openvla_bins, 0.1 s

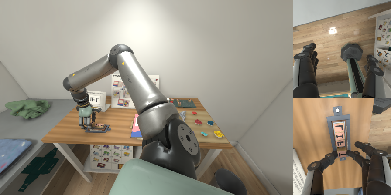R -368 170 658, 0 85 53, -5 53 -85, 20, tips 0 -20 144, 23 41 147, 0 18 147, -23 41 147. L -562 357 5, 0 84 54, 32 -51 79, 126, tips 0 76 145, 23 -74 147, 0 -74 147, -23 -74 147. Base. Head -71 33. Camera 567, 0 -84 -54

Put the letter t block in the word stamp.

128 130 130 126 128 127 10 128 128 128 128 128 128 128 128 128 128 128 128 128 128 128 128 128 128 255 128 128 128 128 128 128 128 128 128 128 128 128 128 128 128 128 128
